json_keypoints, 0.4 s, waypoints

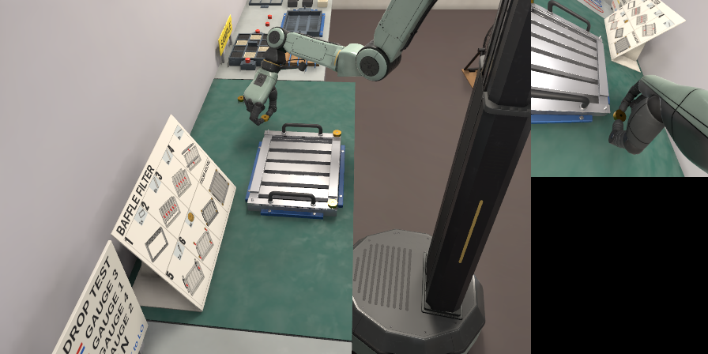R 555 -71 57, 1 -1 -100, 42 91 0, 10, tips 23 35 129, 24 75 131, 8 54 76, -13 51 67. Base. Camera 160 1151 976, 23 -70 -67, -96 -26 -6
{"arm": {"points": [553.6, -70.3, 177.2, 548.4, -84.6, 57.2, 560.8, -57.7, 57.1], "thumb": [22.6, 35.5, 128.7], "index": [24.1, 74.5, 130.7], "middle": [8.2, 54.0, 75.7], "ring": [-13.5, 51.4, 67.1]}, "base": [0.0, 0.0, 0.000]}

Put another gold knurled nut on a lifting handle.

{"arm": {"points": [547.0, -48.1, 166.9, 544.4, -57.4, 46.9, 550.3, -38.3, 46.9], "thumb": [23.3, 38.6, 126.6], "index": [24.8, 69.6, 127.8], "middle": [8.2, 53.2, 76.3], "ring": [-13.4, 50.5, 67.7]}, "base": [1.1, 0.0, 0.001]}
